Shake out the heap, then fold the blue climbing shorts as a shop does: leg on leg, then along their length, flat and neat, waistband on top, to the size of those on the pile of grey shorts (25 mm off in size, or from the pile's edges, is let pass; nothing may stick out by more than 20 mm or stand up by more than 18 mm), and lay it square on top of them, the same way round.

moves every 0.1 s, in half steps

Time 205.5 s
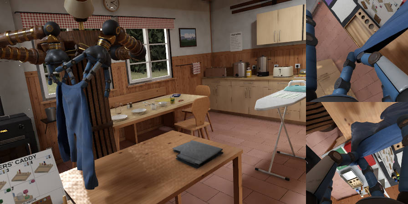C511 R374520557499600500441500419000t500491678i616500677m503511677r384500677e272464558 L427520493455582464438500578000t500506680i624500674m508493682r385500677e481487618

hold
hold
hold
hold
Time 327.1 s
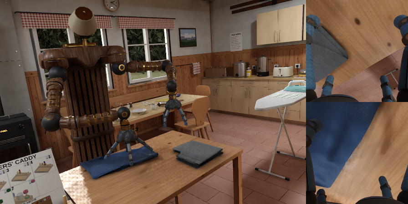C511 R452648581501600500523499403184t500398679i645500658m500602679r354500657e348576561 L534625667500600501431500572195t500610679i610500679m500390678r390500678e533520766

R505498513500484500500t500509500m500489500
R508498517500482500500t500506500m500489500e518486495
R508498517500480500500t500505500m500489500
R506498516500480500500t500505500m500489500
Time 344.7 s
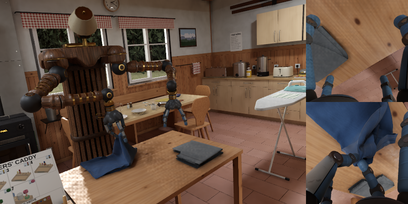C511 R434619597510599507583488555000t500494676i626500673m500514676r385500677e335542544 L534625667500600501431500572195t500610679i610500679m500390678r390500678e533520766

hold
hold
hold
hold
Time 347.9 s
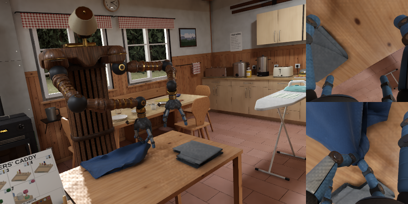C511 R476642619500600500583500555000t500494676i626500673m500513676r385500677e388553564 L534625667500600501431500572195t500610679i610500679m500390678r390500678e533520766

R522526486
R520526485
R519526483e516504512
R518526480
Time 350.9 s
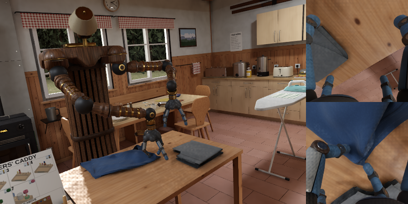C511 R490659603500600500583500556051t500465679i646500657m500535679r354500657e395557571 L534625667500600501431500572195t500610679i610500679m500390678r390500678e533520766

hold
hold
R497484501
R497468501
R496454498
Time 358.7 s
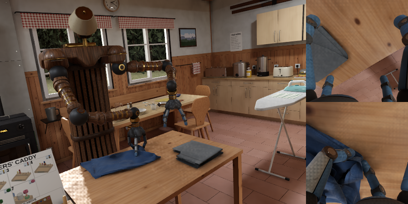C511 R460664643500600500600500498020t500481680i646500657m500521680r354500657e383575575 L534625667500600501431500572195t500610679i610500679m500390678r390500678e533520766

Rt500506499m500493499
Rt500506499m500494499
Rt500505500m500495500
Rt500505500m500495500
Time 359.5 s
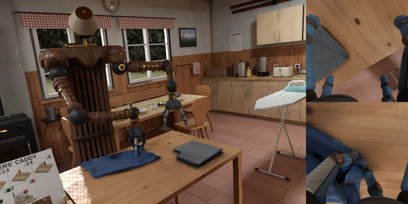C511 R460664643500600500600500498002t500491680i646500657m500513681r354500657e383575575 L534625667500600501431500572195t500610679i610500679m500390678r390500678e533520766

Rt500508498m500489497
Rt500520489i496500503m500471482r504500504
Rt500534478i493500506m500455465r507500506
Rt500540471i492500506m500447453r508500506
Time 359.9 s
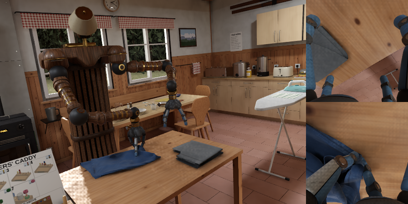C511 R460664643500600500600500498000t500493682i643500660m500512683r356500659e383575575 L534625667500600501431500572195t500610679i610500679m500390678r390500678e533520766

Rt500539472i492500506m500447454r508500506
Ri492500506r508500506
Ri492500505r508500506
Ri492500505r508500505
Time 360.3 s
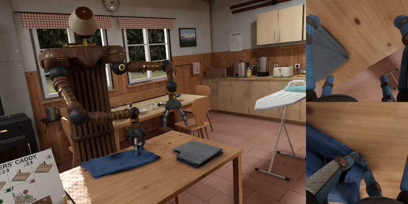C511 R460664643500600500600500498000t500493682i634500667m500512683r364500665e383575575 L534625667500600501431500572195t500610679i610500679m500390678r390500678e533520766

Ri492500505r508500505
Ri492500505r508500505
Ri492500505r508500505
Ri491500504r508500505
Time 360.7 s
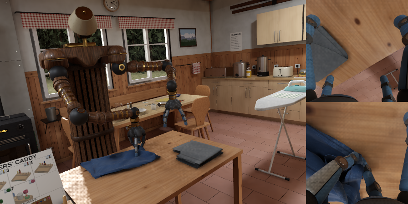C511 R460664642500600499600500498000t500493682i624500673m500512683r368500668e383575575 L534625667500600501431500572195t500610679i610500679m500390678r390500678e533520766

Ri492500504r508500505
Ri494500503r508500505
Rr508500505
Rr508500505
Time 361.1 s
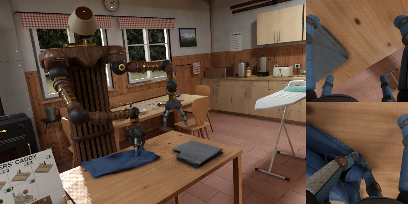C511 R460664642500600499600500498000t500493682i616500677m500512683r372500671e383575575 L534625667500600501431500572195t500610679i610500679m500390678r390500678e533520766

Rr508500505
Rr509500505
hold
hold
Rr508500504
Rr508500504
Rr508500504
Rr509500504
hold
Rr509500504
Rr507500504
hold
hold
Rr508500504
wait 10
Li504500498r496500499
Li515500493r487500494
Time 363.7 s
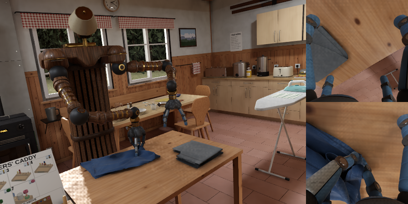C511 R460663642500600499600500498000t500493682i616500677m500512683r377500673e383575575 L534625667500600501431500572195t500610679i612500678m500390678r388500678e533520766

Li523500488r477500488
Li523500487r470500482
Li522500486r478500486
Li516500489r486500489
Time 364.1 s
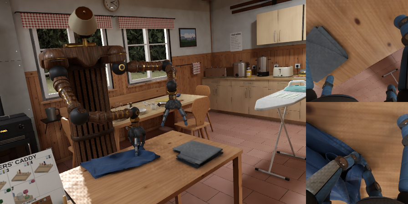C511 R460663642500600499600500498000t500493682i616500677m500512683r377500673e383575575 L534625667500600501431500572195t500610679i640500663m500390678r358500661e533520766

Lr494500495
hold
Lm500501500
R497496501 L498496499499494502500t500494500m500507500
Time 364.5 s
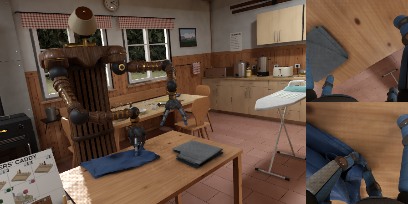C511 R460663642500600499600500498000t500493682i616500677m500512683r377500673e383575575 L534625667500600500430500572195t500609679i644500659m500391679r353500657e533520766

R496486498504498500500 L498494499498482504500t500489500i502500498m500512500
R497478496 L497492496499476506500t500488500m500512500
R499472497503498499500 L497492496499474506500t500491500m500512500
R500470496503496499500 L497492496497474505500t500494500m500512500
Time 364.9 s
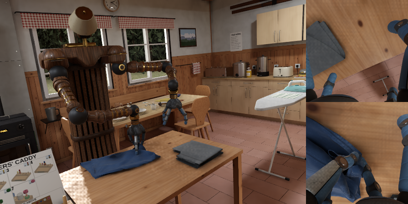C511 R460658642500600500600500500000t500493682i616500677m500512683r383500677e383573573 L534623667495600499418497558170t500596679i644500660m500406679r354500657e532522767

R499470493502496501500 L497492496497474505500t500495500m500512500
R499470493 L497492496497476505500t500495500m500512500
R501468494500498500500e507480490 L497492496497476505500t500493500m500512500e499506502
R501468494500496500500e508478488 L497492496499474506500t500492500m500512500
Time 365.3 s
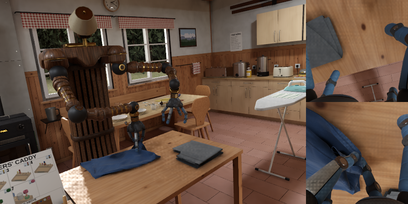C511 R461652640500600501600500502000t500493682i616500677m500512683r384500677e383570571 L534622666491600496409494541149t500588679i644500660m500420679r354500657e531524769

R499468493502496501500 L497490496499474506500t500491500m500512500
R499466493 L495492496497476507500t500492500m500512500
R498464495500496500500 L495492497497476505500t500492500m500512500
R499464493 L495492497497474505500t500492500m500512500
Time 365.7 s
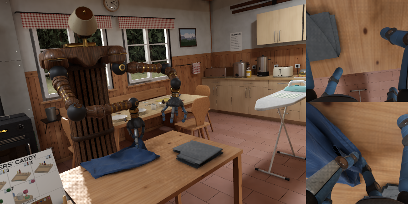C511 R461644638500600501600500505000t500493682i616500677m500512683r384500677e383567569 L534620665488599493403489522124t500578679i644500660m500434679r354500657e530526770

R500464491500498500500 L495490496497474505500t500491500m500512500
R500464491501496498500 L497492496500476509500t500491500m500512500
R498462490501494498500e502476487 L497492496501476512500t500489500m500511500e502506496
R498460490501494498500e502474486 L495492496502476514500t500488500m500505500
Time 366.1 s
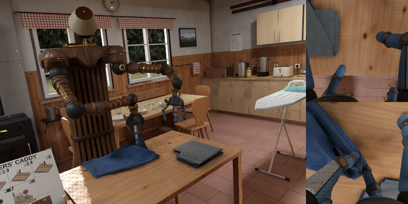C511 R462636636501600502600499509000t500493682i616500677m500512683r384500677e383562566 L533619663482598490402482503099t500566679i644500660m500447679r354500657e529528771

R499458488501494498500 L495490496502476514500t500488500m500504500
R499456488501492498500 L494490495502474514500t500488500
R499454488501492498500 L495490496503474512500t500499500
R499454488501494498500 L495492496505476513500t500491498i500500499m500515496r502500502
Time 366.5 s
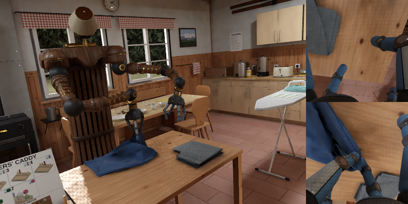C511 R462627633502600503599497514000t500493682i616500677m500512683r384500677e382558563 L533617662473596488406472483086t500556679i644500660m500450679r354500657e529530771

R500454487501494498500 L494492495504476515500t500497500i502500498m500501500r501500500
R499452484501494498500e498470486 L494490495502476514500t500495500i503500497
R498452486501492498500e498470486 L494490495502476514500t500497499i504500496m499500500
R497450488501492498500e497474488 L493492497502474514500t500498500i505500496m500496501r495500496
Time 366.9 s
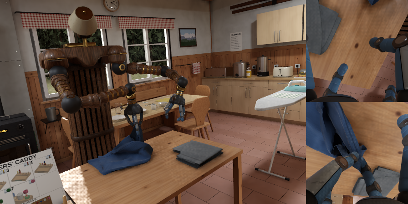C511 R462617630504600504598496519000t500493682i616500677m500512683r384500677e381552560 L532615661465592484415462465076t500550678i641500662m500454678r359500662e528532771

R498450486501494498500e499474488 L493492497502474514500r495500496
R498450486501494498500e497474488 L494490495503476512500
R498450486501494498500e497474488 L494492495503476512500i504500496r497500497
R496450485501494498500e496474489 L494492495502476514500
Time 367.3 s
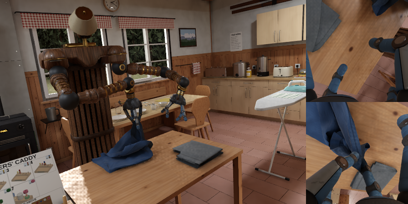C511 R462606627505600505597494524000t500493682i616500677m500512683r384500677e380546557 L531614659459589479427454448079t500549679i644500660m500451679r355500658e527534772

R498452486501492498500e498474490 L493492497502476514500
R497452488501492498500 L491492496502474514500i504500496
R496452489501494498500 L493494497502474514500e496508505
R496452489501494498500 L492494498502476514500
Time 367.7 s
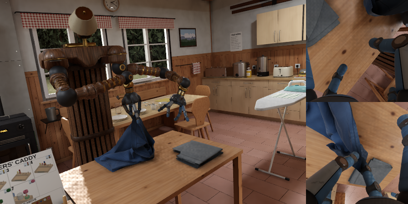C511 R462596624506600506595492529000t500493682i616500677m500512683r384500677e378541554 L529613658454584472445448435079t500549679i643500660m500450679r354500657e526536774

R496452489501494498500 L492494498502476514500
R495454491502494496500 L493496497506478516500
R495456491502494496500 L495496497508482517500
R496456489502494496500 L495496497509484518500
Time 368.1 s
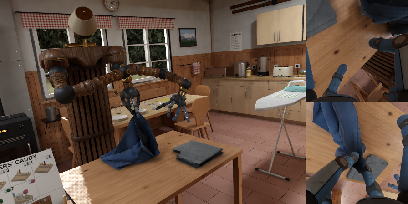C511 R462586622508599507594490533000t500493681i616500677m500512683r384500677e377537552 L528612657449580468463446425079t500549679i643500660m500450679r354500657e525538775

R495454491503494495500e493476492 L493496497510486520500
R495454491503496495500e491476491 L492496498510486520500
R495456491503496495500 L492496498511486519500
R494456493501494494500 L492496498511486519500
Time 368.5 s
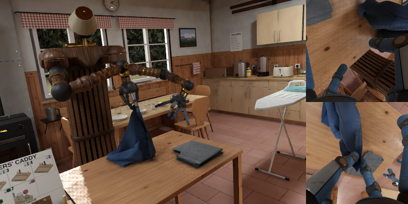C511 R462576620512599509592485537000t500494681i616500677m500512683r384500677e374532550 L527611657440574469480448417079t500549679i643500660m500450679r354500657e526539773

R495456491501494494500 L495496497509486518500
R497456492502496496500 L495498497508484520500
R496456494502496496500 L494498499510484520500
R494456493503494495500 L492498498511486519500
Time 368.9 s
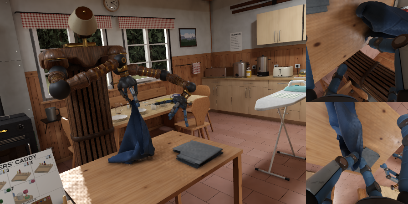C511 R462567618515598511590482540000t500494681i616500677m500512683r384500677e373529549 L526611656433567467498453412079t500549679i643500660m500450679r354500657e526541771

R493456492503494495500e490480493 L493496497509486518500
R495456491503496495500 L493496497508486520500
R494456493503496495500 L494498499510486520500
R494456493501494494500 L494498499511486519500
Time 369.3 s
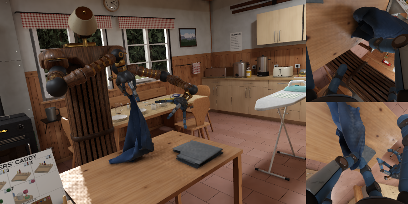C511 R461558616518597514587477543000t500494681i616500677m500512683r384500677e370525547 L525610655428559464514461409079t500549679i643500660m500450679r354500657e526544770

R494456493501494494500 L494496499511484519500e503504493
R495456496502494496500 L494496499508484520500
R496458494502496496500 L494498499508486520500
R494458495503496495500 L494498499511486519500
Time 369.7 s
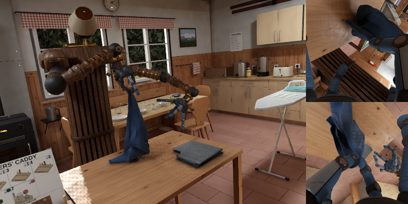C511 R461549615521597515585474546000t500494681i616500677m500512683r384500677e369522547 L524610655424551460530472409079t500549679i643500660m500450679r354500657e526545770

R494458493503494495500e493482497 L492498498511486519500
R494458495503494495500 L492498498508484520500
R494456495501496494500 L494500499508484520500
R494458495501496494500 L494500499511486519500
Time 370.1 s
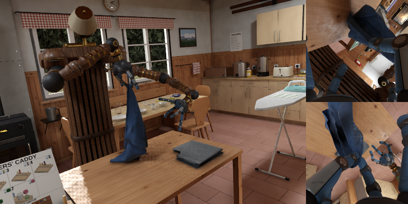C511 R461539613525595517582470549000t500494681i616500677m500512683r384500677e367518546 L523610654422542454544485411079t500549679i643500660m500450679r354500657e524548770

R494458495503494495500 L494498499511486519500
R494458495503494495500 L492498498510484520500
R494458495503496495500 L492498498508484520500
R494470499502496496500 L496500500507490514500
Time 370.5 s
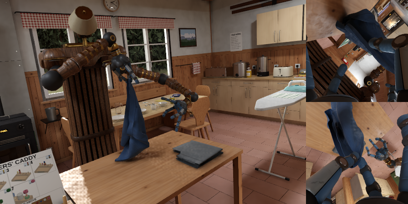C511 R460531612527594520579466552000t500494681i616500677m500512683r384500677e366516545 L522609653422535448555499416079t500549679i643500660m500450679r354500657e522550772

R495484502 L497498501
hold
hold
hold
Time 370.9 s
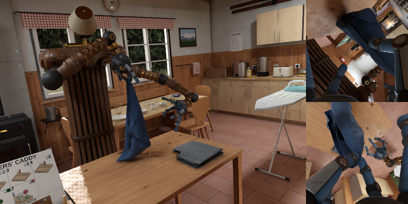C511 R460530612527594521578466552000t500494681i616500677m500512683r384500677e366515545 L522609653421534448555500417079t500549679i643500660m500450679r354500657e522551772

R496498500
hold
R494498499
hold
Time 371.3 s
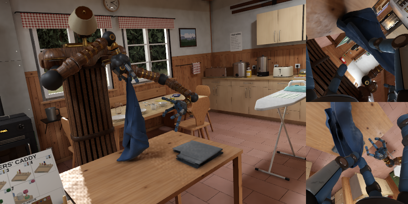C511 R460530612527594521578466552000t500494681i616500677m500512683r384500677e366515545 L522609653421534448555500417079t500549679i643500660m500450679r354500657e522551772

hold
hold
hold
hold
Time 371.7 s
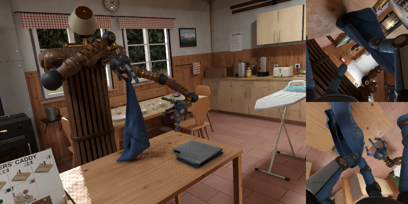C511 R460530612527594521578466552000t500494681i616500677m500512683r384500677e366515545 L522609653421534448555500417079t500549679i643500660m500450679r354500657e522551772

hold
hold
hold
hold
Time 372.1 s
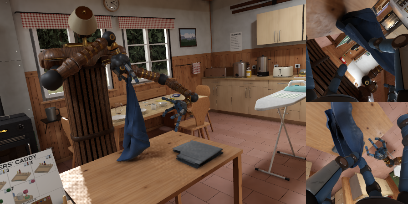C511 R460530612527594521578466552000t500494681i616500677m500512683r384500677e366515545 L522609653421534448555500417079t500549679i643500660m500450679r354500657e522551772

hold
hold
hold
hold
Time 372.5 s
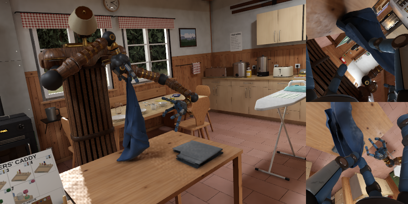C511 R460530612527594521578466552000t500494681i616500677m500512683r384500677e366515545 L522609653421534448555500417079t500549679i643500660m500450679r354500657e522551772

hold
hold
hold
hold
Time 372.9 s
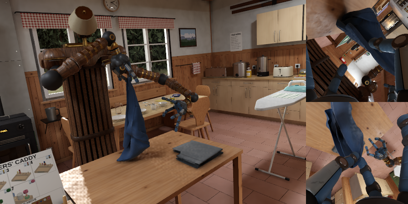C511 R460530612527594521578466552000t500494681i616500677m500512683r384500677e366515545 L522609653421534448555500417079t500549679i643500660m500450679r354500657e522551772

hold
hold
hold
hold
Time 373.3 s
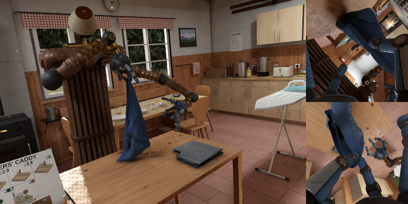C511 R460530612527594521578466552000t500494681i616500677m500512683r384500677e366515545 L522609653421534448555500417079t500549679i643500660m500450679r354500657e522551772

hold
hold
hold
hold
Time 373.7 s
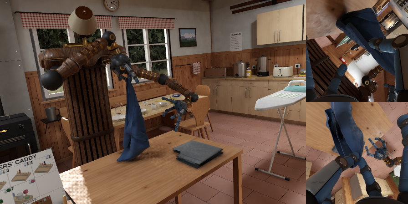C511 R460530612527594521578466552000t500494681i616500677m500512683r384500677e366515545 L522609653421534448555500417079t500549679i643500660m500450679r354500657e522551772

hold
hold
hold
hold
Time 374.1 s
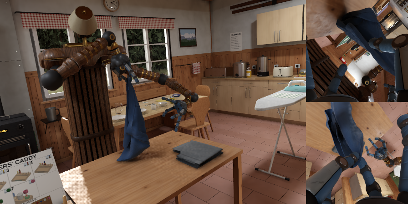C511 R460530612527594521578466552000t500494681i616500677m500512683r384500677e366515545 L522609653421534448555500417079t500549679i643500660m500450679r354500657e522551772

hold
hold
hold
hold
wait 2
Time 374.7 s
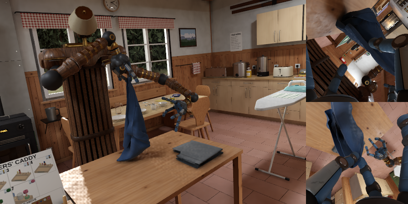C511 R460530612527594521578466552000t500494681i616500677m500512683r384500677e366515545 L522609653421534448555500417079t500549679i643500660m500450679r354500657e522551772

R496490503e500486500 L497492501
R496478503e500476500 L497478501e504480495
R496464500e502466501 L495464502e505466498
R494452499e504460502 L495454502e504460497
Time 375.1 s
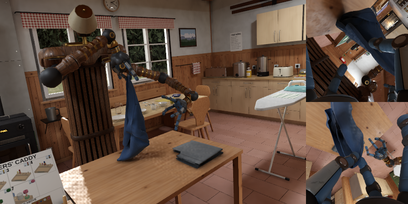C511 R460526612527594521578466552000t500494681i616500677m500512683r384500677e366510545 L522605653421534448555500417079t500549679i643500660m500450679r354500657e522546772

R495444502e505454503 L497446501e502456496
R495450502e505456503 L497450501e503456495
R496456500e504458502 L496456500e503460493
R498456499e502460501 L496456498e503462495
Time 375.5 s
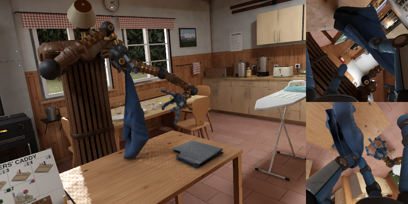C511 R460515612527594521578466552000t500494681i616500677m500512683r384500677e366500545 L522594654422534448555500417079t500549679i643500660m500450679r354500657e522536773

R497460501e504462502 L496460498e503464495
R495464502e502466501 L497464501e503466495
R495464502e502468501 L496466503e501468494
R496458500e504462502 L496460503e501464494
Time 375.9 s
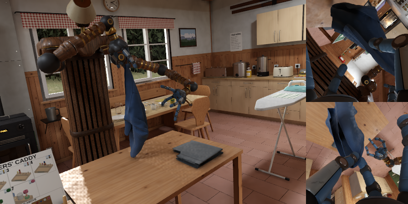C511 R460507612527594521578466552000t500494681i616500677m500512683r384500677e366492545 L522586653421534448555500417079t500549679i643500660m500450679r354500657e522528772

R496458500e504460502 L496458500e503460495
R496466500e502466501 L496466500e503466493
R496478500e502478501 L497478501e502478490
hold
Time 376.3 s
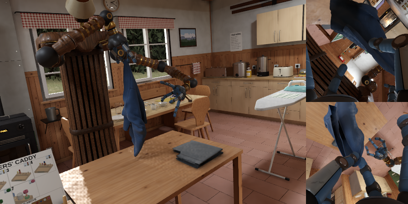C511 R460500612527594521578466552000t500494681i616500677m500512683r384500677e366485545 L522579654421534448555500417079t500549679i643500660m500450679r354500657e522520772

hold
hold
hold
hold
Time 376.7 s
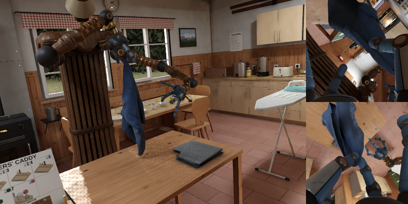C511 R460500612527594521578466552000t500494681i616500677m500512683r384500677e366485545 L523579653421534448555500416079t500549679i643500660m500450679r354500657e522520772

R495496502496488498500 L498500499
R494496499493478497500 L499504497
R496496498491474496500 L501504498498502499500
R496496498492472494500e495480497 L503504499
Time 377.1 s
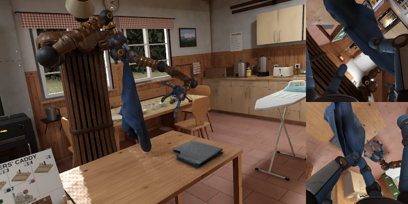C511 R460500612526594520570467564000t500494681i616500677m500512683r384500677e367485545 L523580653421534449555500416079t500549679i643500660m500450679r354500657e523521771

R496496498492472494500e485466495 L501504498499502497500
R495494497491474496500 L498502499499504497500
R494494499493474497500 L500502500
R496496500493474497500e506502501 L504504497498502499500
